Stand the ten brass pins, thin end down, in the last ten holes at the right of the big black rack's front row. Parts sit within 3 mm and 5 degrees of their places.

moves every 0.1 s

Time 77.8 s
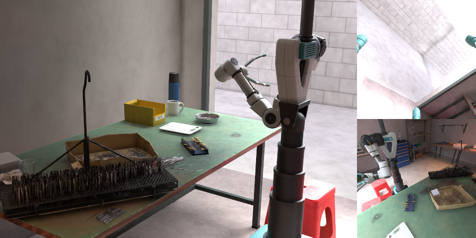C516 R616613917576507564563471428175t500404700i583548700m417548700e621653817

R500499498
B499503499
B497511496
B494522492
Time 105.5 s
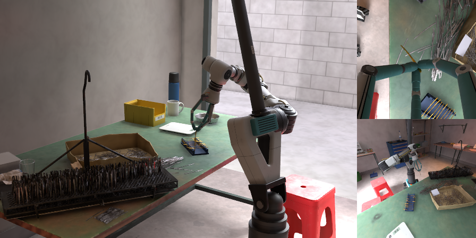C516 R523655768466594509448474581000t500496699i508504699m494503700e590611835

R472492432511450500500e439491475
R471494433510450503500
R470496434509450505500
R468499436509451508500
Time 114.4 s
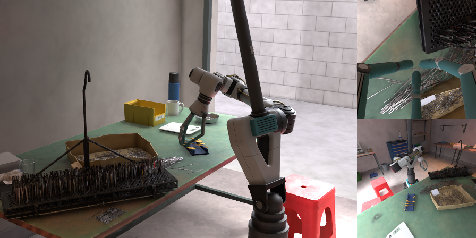C516 R510664750461592501412463530012t500487699i511506699m489506699e568616827

R532501578494527496500
R529504579493527496500
R527507580493527497500
R525510580492526497500
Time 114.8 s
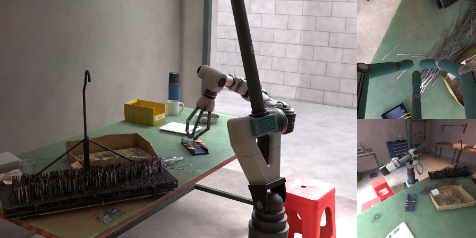C516 R519666777466594504424470558012t500487699i511506699m489506699e594624838

R522512580491526497500e581525510
R520516581490526497500
R518520581490526497500
R517525580489525497500
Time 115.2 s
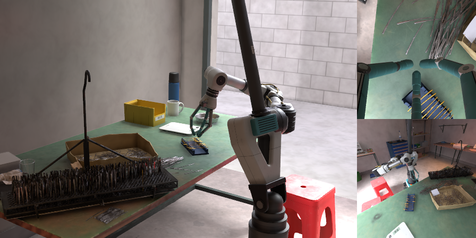C516 R526672804470595502444481581012t500487699i511506699m489506699e619632841

R516529579489525497500
R514533575489524497500
R512535570490522498500
R510535560492518498500
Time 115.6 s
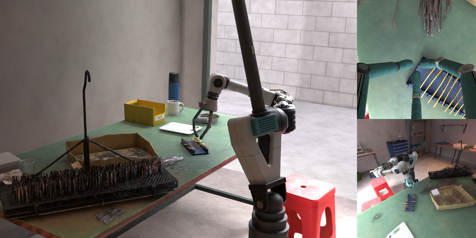C516 R530683829473596496467495594012t500487699i511506699m489506699e633639839

R508532549494514498500
R506525535496510498500
R503518523498506499500
R501509512
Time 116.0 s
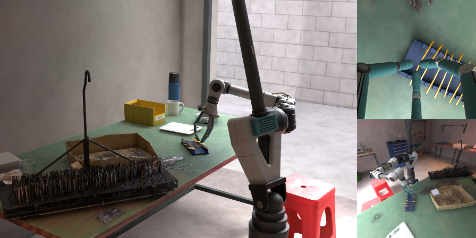C516 R532692841475597494478501598012t500487699i511506699m489506699e637643838

R501504504500502500500
hold
hold
hold
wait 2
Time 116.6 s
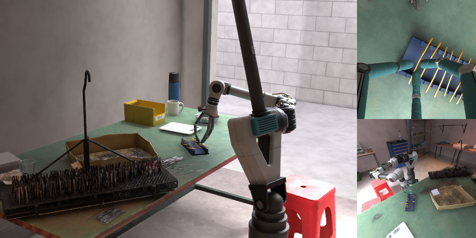C516 R532693842475597494479501598012t500487699i511506699m489506699e637643838

R499498498
R499497498
Re501497500
hold
hold
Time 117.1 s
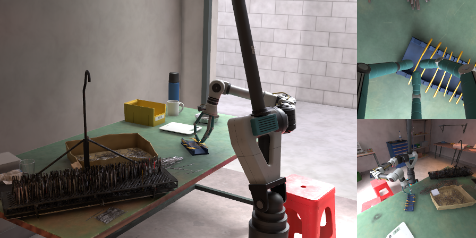C516 R532692841474597494479501598012t500487699i511506699m489506699e637642838

hold
hold
R498501500501499497500
R495503500502499493500
R491508501503498487500
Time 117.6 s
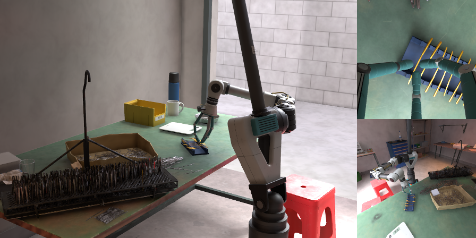C516 R532693842477597495479500598012t500487699i511506699m489506699e635642839

R489511502504498482500
R489515502505498482500
R491516501504498485500
R495516500503499490500
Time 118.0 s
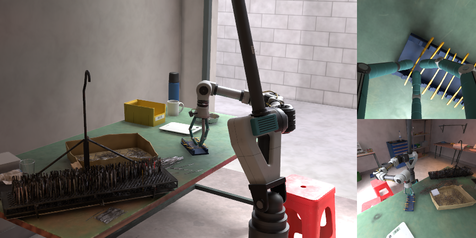C516 R530698843496600499476500597012t500487699i511506699m489506699e620641841

R498514500
R499509499
R500505499
R500502499
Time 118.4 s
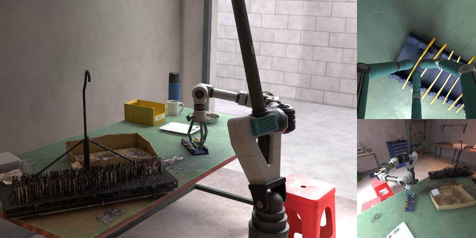C516 R529702843500600500476500597012t500487699i511506699m489506699e617642841

hold
hold
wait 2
R501499498t500502500i498499500m502499500
Rt500504500i496497500m504498500
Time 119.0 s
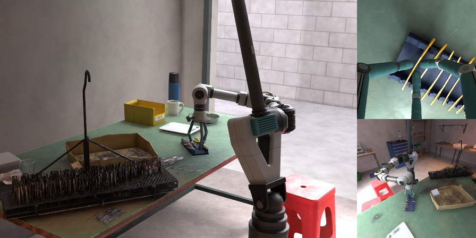C516 R529702843500600500476500597012t500488699i511506699m490506699e617642841

Rt500504500
R500498498t500504500i496497500m504498500
Rt500499500i495497500m504497500
Rm504497500
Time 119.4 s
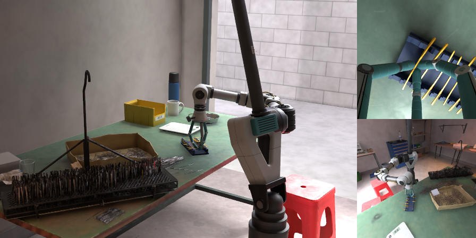C516 R530702843500600500476500597004t500490700i507504700m494504700e618642841

Rt500502499i498499499m502498499
hold
Ri498499499
R500496499i498499499
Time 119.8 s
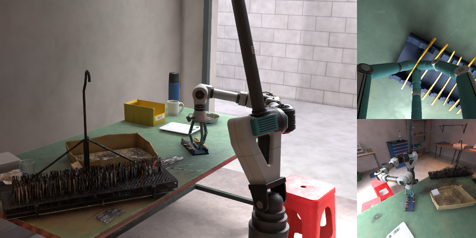C516 R530702843500600500476500597003t500490699i506504700m494504700e618642841

R500494499
R500489499
R500487499
R500486499
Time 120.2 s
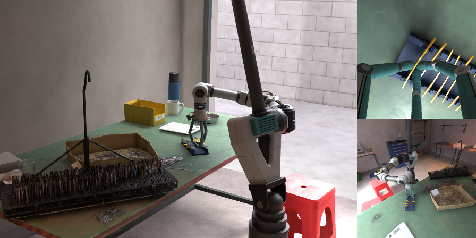C516 R530701843500600500476500597003t500490699i505504700m494504700e617641841

R500489499
R500492499
hold
hold
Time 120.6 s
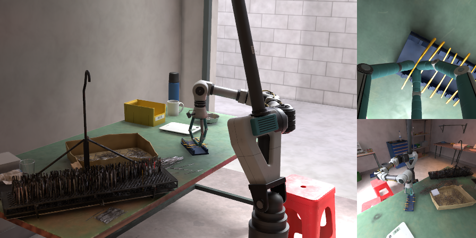C516 R530697843500600500476500597003t500490699i505504700m494504700e617640841

hold
R500499498500507500500
R500499497500517500500
R501499496500534501500
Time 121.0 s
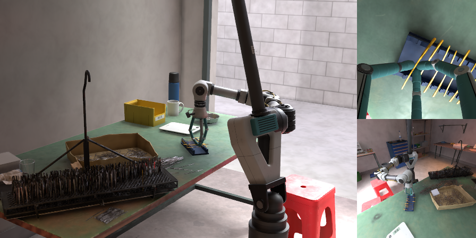C516 R530697843500600500487500599003t500490699i505504700m494504700e617640841

R502498496500550501500
R503498496500561500500
R503499495500567500500e503501500
R503499494500570500500e503500500
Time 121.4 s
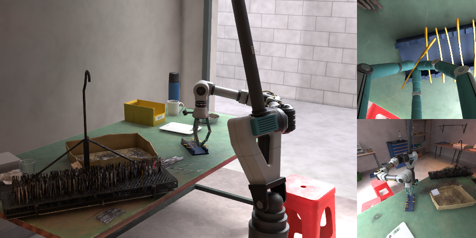C516 R530697842500600500552500585003t500490699i505504700m494504700e618641841

R503499494500571500500
R503498495500571500500
R503499495500571500500
R503499495500572500500
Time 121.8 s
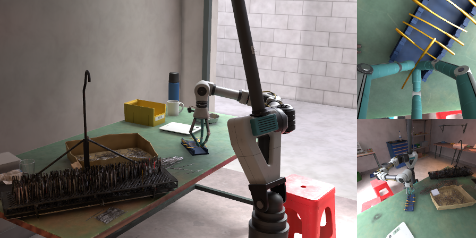C516 R531697841500600500598500522003t500490699i505504700m494504700e619641841

R503499495500572500500
R503498495500572500500
R503499495500571499500
R503499495500570499500e502501500
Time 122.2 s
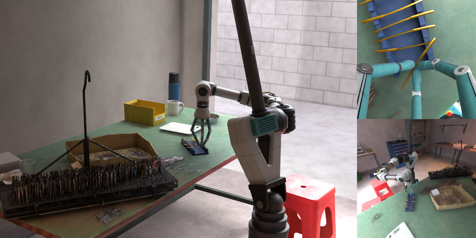C516 R533697839500600500583500444003t500490699i505504700m494504700e620642841

R503500495500566500500
R502503496501555500500
R502506496500542500500
R501510497500526500500
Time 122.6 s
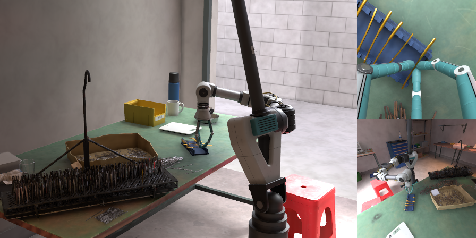C516 R533699838500600500536500407003t500490699i505504700m494504700e620643841

R501511498
R500509498
R500505499
Rt500501500i500500499m500500499
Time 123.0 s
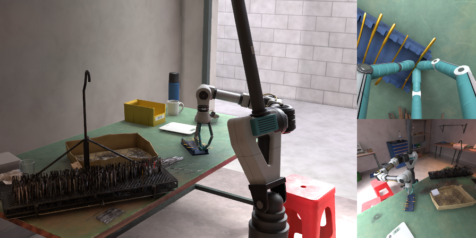C516 R533702838500600500529500404003t500490699i505504700m494504700e621644841

R500500499t500499500i503501500m497501500
Rt500498500i505502500m495502500
Rt500498500i505502500m496502500
hold
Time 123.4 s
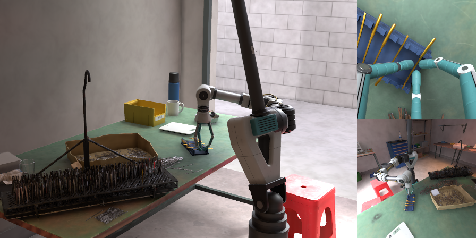C516 R533702838500600500529500404011t500488700i510506699m489506699e621645841

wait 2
R500495498
R500491498i501501501
R502486498502495502500
R504484499504489506500
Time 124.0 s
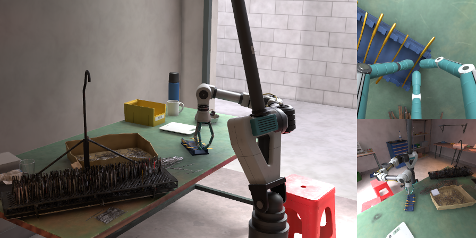C516 R534700838500600501530501405012t500488700i511507700m489506699e621644841

R509486500507479512500
R513490500509469517500
R517495501512461522500
R518498502513456524500
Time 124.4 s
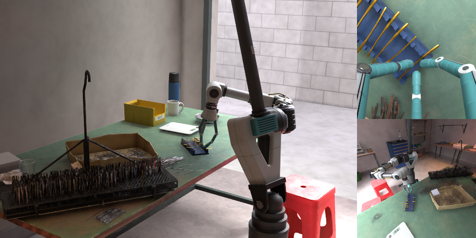C516 R536697839481598507556516419012t500488700i511507700m489506699e636644839

R519500502514454525500
R519500503514453526500
R518500504514455525500
R517500505514457525500
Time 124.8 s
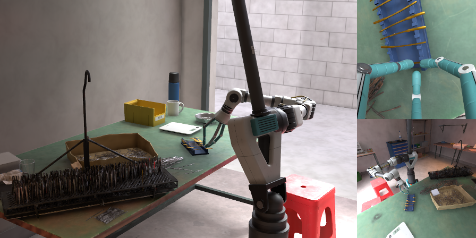C516 R540697840452587502580545460012t500488700i511507700m489506699e663644828

R515500506513459524500
R514502507513461523500
R511504507512465521500
R509508506510472517500
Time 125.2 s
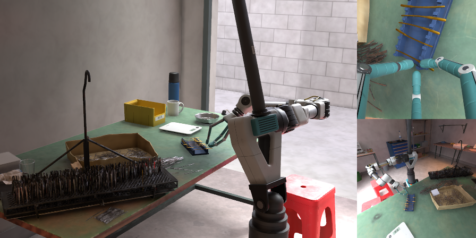C516 R544697841433573486573568504012t500488700i511507700m489506699e676641819

R505511504507481512500
R503512502
R501511499
R500507498
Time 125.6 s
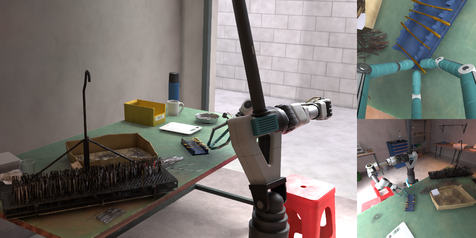C516 R545701842428567479564575519012t500488700i511507700m489506699e677641818

R499504498
hold
hold
hold
hold
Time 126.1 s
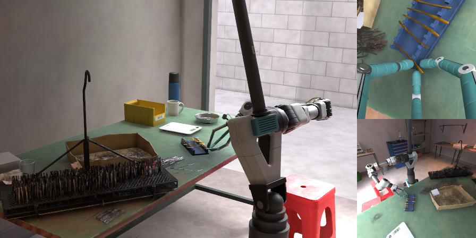C516 R545702842428567479564575519012t500488700i511507700m489506699e677642818

R500498499
R501498500500500499500t500503500i497498499m502499500
Rt500505500i495497499m504498500
Rt500505500i495497500
Rt500505500i496498500m504498500
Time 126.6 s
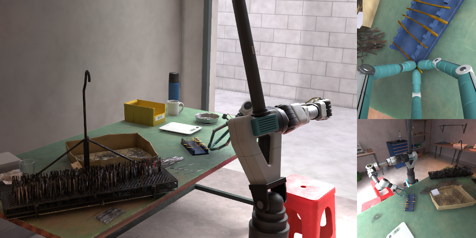C516 R545702842429567479564574519004t500493700i508504700m492505700e677642818

Rt500505500i501500500m499500500
Rt500501499i497499498m503499499
hold
R500498499t500501499i495497499m505497499
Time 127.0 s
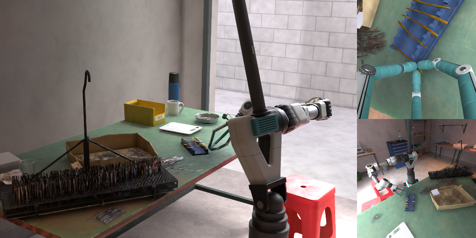C516 R545702842429567479564574519002t500495699i507504699m492504699e677642818

R500497499m504498499
R499495499
R499492499
R499486498
